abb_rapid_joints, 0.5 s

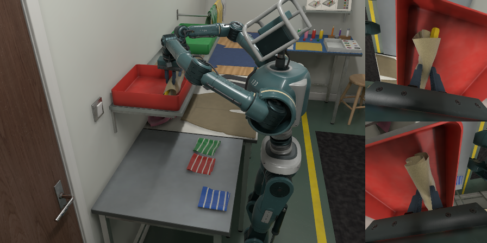R joints 121 43 -110 83 -54 80 126, 519 -190 436, 5 34 -94, -100 0 -6, 21. L joints 116 -4 -101 54 -61 87 147, 521 -78 443, 6 -14 -99, 100 1 6, 21. Torso joints 505. Base. Camera 87 1351 1095, 22 -83 -51, -97 -24 -3
T_ROB_R: MoveAbsJ [121.3,42.9,-110.3,83.1,-53.9,80.1,125.8], vmax, fine, tool0;
T_ROB_R: g_MoveTo 20.7;
T_ROB_L: MoveAbsJ [115.7,-3.6,-100.8,54.2,-60.6,86.6,146.9], vmax, fine, tool0;
T_ROB_L: g_MoveTo 20.6;
Set_torso [505.5];
Set_base [0.0,0.0,0.0];

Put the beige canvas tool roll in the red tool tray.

T_ROB_R: MoveAbsJ [120.4,43.4,-110.5,84.1,-53.8,79.9,125.6], vmax, fine, tool0;
T_ROB_R: g_MoveTo 17.0;
T_ROB_L: MoveAbsJ [114.8,-3.0,-101.2,56.1,-60.5,85.9,148.3], vmax, fine, tool0;
T_ROB_L: g_MoveTo 16.9;
Set_base [0.0,-0.1,0.0];
